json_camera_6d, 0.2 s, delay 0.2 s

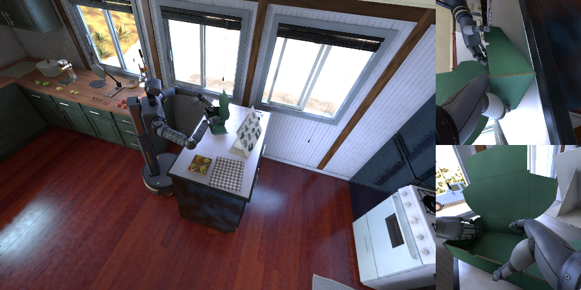R -44 -261 1952, -15 -10 98, 95 -30 11, 96, tips 15 -14 122, 21 109 122, 5 110 123, -9 110 119, -30 106 101. L -51 -377 2118, 65 36 67, -28 -70 65, 5, tips 5 -38 122, 21 -57 124, 4 -58 124, -13 -59 121, -27 -59 109. Base. Camera 1327, 4 -68 -73
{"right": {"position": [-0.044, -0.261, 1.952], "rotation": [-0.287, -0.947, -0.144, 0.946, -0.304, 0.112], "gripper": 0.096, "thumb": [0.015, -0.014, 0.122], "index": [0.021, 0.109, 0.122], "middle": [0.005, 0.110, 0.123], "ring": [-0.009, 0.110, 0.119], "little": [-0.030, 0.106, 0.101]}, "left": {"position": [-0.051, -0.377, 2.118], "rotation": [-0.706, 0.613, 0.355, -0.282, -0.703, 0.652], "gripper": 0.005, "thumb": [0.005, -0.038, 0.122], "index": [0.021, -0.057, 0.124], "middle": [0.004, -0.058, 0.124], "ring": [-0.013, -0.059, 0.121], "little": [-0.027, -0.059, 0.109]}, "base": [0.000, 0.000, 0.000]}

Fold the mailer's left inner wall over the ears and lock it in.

{"right": {"position": [-0.038, -0.254, 1.958], "rotation": [-0.272, -0.951, -0.144, 0.949, -0.290, 0.120], "gripper": 0.096, "thumb": [0.015, -0.019, 0.119], "index": [0.021, 0.112, 0.121], "middle": [0.004, 0.113, 0.122], "ring": [-0.013, 0.116, 0.117], "little": [-0.027, 0.115, 0.094]}, "left": {"position": [-0.052, -0.370, 2.122], "rotation": [-0.708, 0.607, 0.361, -0.274, -0.707, 0.652], "gripper": 0.000, "thumb": [0.013, -0.055, 0.116], "index": [0.021, -0.053, 0.122], "middle": [0.004, -0.056, 0.123], "ring": [-0.013, -0.057, 0.120], "little": [-0.027, -0.059, 0.109]}, "base": [0.000, 0.000, 0.000]}
